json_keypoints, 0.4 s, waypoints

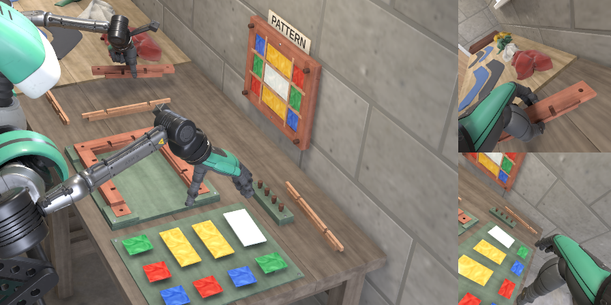R 432 -411 231, 0 0 -100, 100 0 0, 96, tips 15 -12 123, 21 106 124, 4 106 125, -13 107 122, -28 104 102. L 595 421 63, 21 -5 -98, -24 -97 0, 33, tips 15 -22 124, 24 -69 126, 6 -70 125, -9 -40 60, -21 -39 54. Base. Camera -173 -1449 1159, 43 71 -57, 88 -48 7
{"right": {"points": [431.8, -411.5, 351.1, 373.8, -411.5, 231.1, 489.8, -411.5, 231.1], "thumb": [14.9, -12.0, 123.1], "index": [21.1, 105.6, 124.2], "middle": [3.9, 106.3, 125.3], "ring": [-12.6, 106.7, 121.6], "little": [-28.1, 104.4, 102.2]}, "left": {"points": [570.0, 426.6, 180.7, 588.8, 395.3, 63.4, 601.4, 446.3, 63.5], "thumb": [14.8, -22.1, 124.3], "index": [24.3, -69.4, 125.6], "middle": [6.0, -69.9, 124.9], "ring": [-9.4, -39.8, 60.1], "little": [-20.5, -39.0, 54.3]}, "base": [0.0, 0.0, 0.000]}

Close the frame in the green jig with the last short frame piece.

{"right": {"points": [432.0, -411.4, 350.9, 373.9, -411.4, 230.9, 489.9, -411.5, 230.9]}, "left": {"points": [556.9, 374.6, 185.7, 568.3, 345.1, 68.5, 588.2, 377.2, 68.4], "thumb": [16.9, -43.7, 118.4], "index": [22.8, -57.0, 122.6], "middle": [5.5, -59.5, 121.3], "ring": [-10.3, -40.7, 56.5], "little": [-20.9, -40.0, 52.1]}, "base": [0.0, 0.1, 0.000]}
